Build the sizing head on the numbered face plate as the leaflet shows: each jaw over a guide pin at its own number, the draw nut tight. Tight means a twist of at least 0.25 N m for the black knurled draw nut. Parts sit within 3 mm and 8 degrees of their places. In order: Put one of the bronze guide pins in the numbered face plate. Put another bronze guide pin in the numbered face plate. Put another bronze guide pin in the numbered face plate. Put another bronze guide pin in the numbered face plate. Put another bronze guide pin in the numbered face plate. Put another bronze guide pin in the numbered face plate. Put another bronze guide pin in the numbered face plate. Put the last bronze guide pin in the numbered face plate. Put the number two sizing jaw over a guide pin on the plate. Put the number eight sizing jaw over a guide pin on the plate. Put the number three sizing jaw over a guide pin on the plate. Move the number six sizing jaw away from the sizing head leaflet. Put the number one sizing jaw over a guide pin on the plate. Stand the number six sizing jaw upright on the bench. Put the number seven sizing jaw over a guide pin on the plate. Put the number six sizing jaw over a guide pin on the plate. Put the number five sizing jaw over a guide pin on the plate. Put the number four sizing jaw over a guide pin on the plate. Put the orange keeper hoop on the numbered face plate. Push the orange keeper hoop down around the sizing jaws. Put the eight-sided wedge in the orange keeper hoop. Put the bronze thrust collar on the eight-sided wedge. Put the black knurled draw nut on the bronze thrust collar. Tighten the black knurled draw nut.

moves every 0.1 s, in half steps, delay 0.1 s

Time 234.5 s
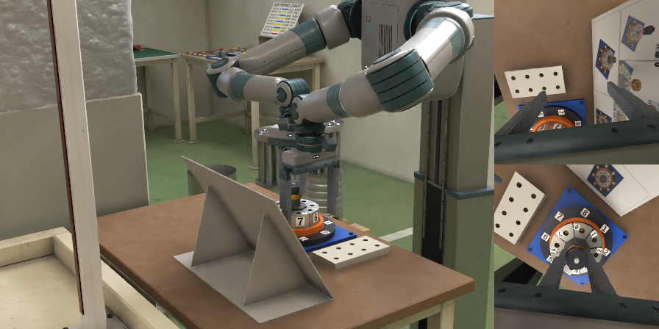C516 R528650698500600500430500572042e487585772 L534650643499600501418500442128e571554571

R504496504500640500500
R504496504500640500500
R504496504500640500500e530558508
R504496504500640500500
R504496504500630500500
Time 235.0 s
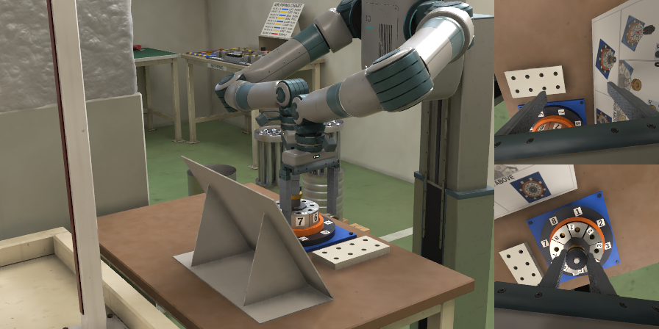C516 R528650698500600500512500599042e493598774 L534650643499600501418500442128e571554571

R504496504500592500500
R504496504500550500500
hold
hold
hold
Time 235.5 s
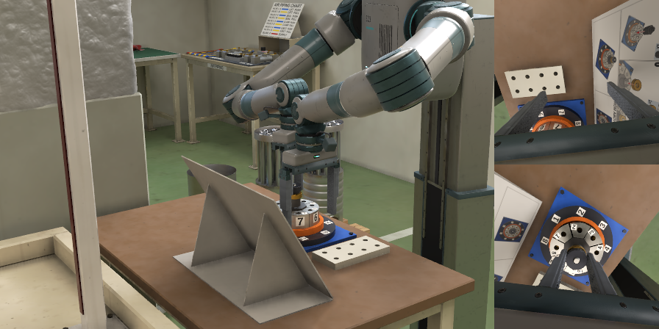C516 R528650699500600500559500581041e497603774 L534650643499600501418500442128e571554571

R504496502500500500512
hold
hold
R502498502500490500500e486480501
R502498502500474500500e472458499
